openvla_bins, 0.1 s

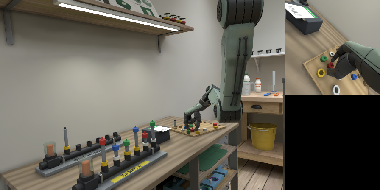R 311 207 1285, 4 99 12, -83 -3 56, 15, tips 19 32 148, 20 80 150, 8 52 89, -13 49 79. Base. Camera 378, -6 -99 -10

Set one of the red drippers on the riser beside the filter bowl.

128 128 128 128 128 128 23 128 128 128 128 127 128 128 128 128 128 128 128 128 128 128
